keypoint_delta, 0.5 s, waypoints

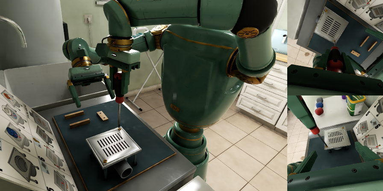R -135 319 530, 47 60 -65, -81 -2 -59, 110. L -55 254 499, -1 100 -2, -79 0 61, 33. Base. Camera 499, 4 48 87, 100 -8 0

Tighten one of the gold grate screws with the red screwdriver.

R500500500 L499510501520500503487499498 B500500500
